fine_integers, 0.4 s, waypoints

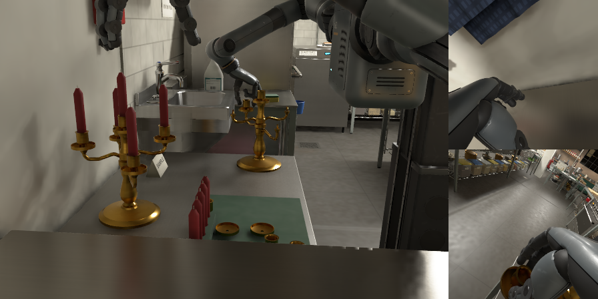R 361 -457 1003, 1 -16 -99, -100 -5 0, 34, tips 16 21 124, 26 72 125, 6 72 125, -13 40 66. L 461 489 1261, 0 0 -100, -82 -58 0, 96, tips 17 13 122, 29 -106 123, 6 -107 125, -18 -107 121. Base. Camera 321 1035 1280, 8 -95 -30, -100 -8 1
36119,-45730,100326,22001,-20831,1762,3446,1645,2109,12367,2579,7184,12461,560,7227,12467,-1309,4006,6643,46098,48949,126141,27906,-14410,-20,9600,1695,1268,12195,2906,-10601,12347,560,-10694,12458,-1799,-10700,12100,0,0,0

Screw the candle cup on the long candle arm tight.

36181,-45649,100405,21990,-20844,1770,2261,1747,2465,12378,2545,6322,12464,560,6358,12472,-1328,3984,6602,46083,48946,126142,27905,-14409,-18,9600,1696,1264,12197,2906,-10598,12349,560,-10690,12459,-1799,-10701,12100,-1,-6,1
